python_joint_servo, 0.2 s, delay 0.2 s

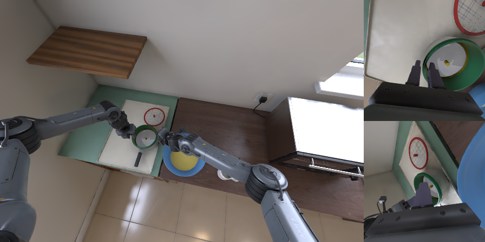R joints 53 1 -95 69 -18 -25 -25, 485 221 143, 37 61 -70, -30 -64 -71, 0. L joints 61 55 -97 82 -57 -12 -47, 439 397 87, 0 1 -100, 33 -95 -1, 22. Torso joints 555. Base. Camera 220 17 907, 43 12 -89, 26 -97 0
right.servo_j([0.926, 0.021, -1.659, 1.202, -0.321, -0.435, -0.441])
right.gripper.move(0.000)
left.servo_j([1.069, 0.967, -1.694, 1.434, -0.994, -0.211, -0.814])
left.gripper.move(0.022)
torso.move(0.555)
base.move(0.000, 0.000, 0.000)

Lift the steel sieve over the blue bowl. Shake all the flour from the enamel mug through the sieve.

right.servo_j([1.069, 0.293, -1.723, 1.611, -0.366, -0.491, -0.531])
right.gripper.move(0.013)
left.servo_j([1.115, 1.047, -1.716, 1.599, -0.981, -0.280, -0.770])
left.gripper.move(0.026)
